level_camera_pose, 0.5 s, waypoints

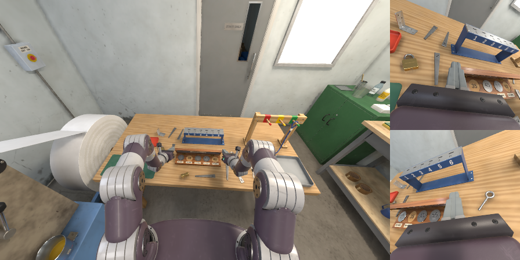R 206 745 569, -20 42 89, 97 21 12, 0. L -160 745 590, 30 42 85, 95 -21 -23, 0. Base. Camera 1703, 0 69 73, 100 0 0
R552686392480542589597521512000 L460686398530542585595479477000 B500500500

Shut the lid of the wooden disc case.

R550699381479560577597525506000 L460699386531561573595475481000
